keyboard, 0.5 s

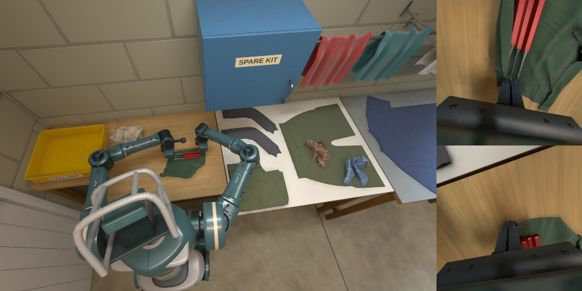R -65 1066 572, 0 100 0, 9 0 -100, 2. L -249 1054 519, -1 100 0, 10 0 -100, 2. Base. Camera 1080, 2 87 49, 100 -2 0

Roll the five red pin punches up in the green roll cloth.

R> a1 r21 s7 i6 j1 x1 L> a2 r19 w9 i6 j1 x2
